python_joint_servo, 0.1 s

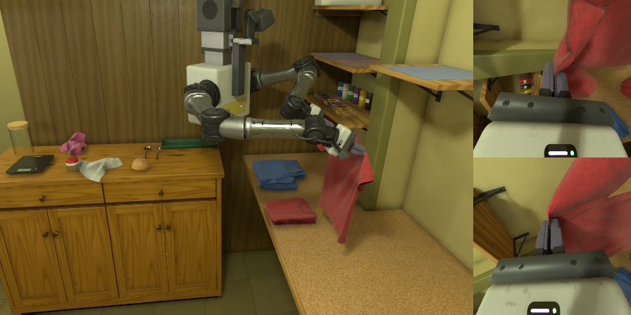R joints 88 46 -86 71 109 -28 -114, 760 -278 474, 74 53 -40, -32 -25 -91, 3. L joints 109 -10 -112 81 57 -104 32, 586 -75 473, 76 51 -41, -33 -25 -91, 3. Torso joints 639. Base. Camera 990 -1395 891, -49 78 -39, 84 54 2
right.servo_j([1.544, 0.797, -1.501, 1.238, 1.901, -0.492, -1.993])
right.gripper.move(0.003)
left.servo_j([1.907, -0.175, -1.955, 1.410, 0.997, -1.808, 0.556])
left.gripper.move(0.003)
torso.move(0.639)
base.move(0.000, 0.000, 0.000)

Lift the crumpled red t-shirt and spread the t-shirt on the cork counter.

right.servo_j([1.549, 0.875, -1.506, 1.302, 1.885, -0.489, -1.965])
right.gripper.move(0.002)
left.servo_j([1.908, -0.218, -1.936, 1.389, 0.995, -1.808, 0.542])
left.gripper.move(0.005)
torso.move(0.637)
base.move(0.005, 0.004, 0.028)
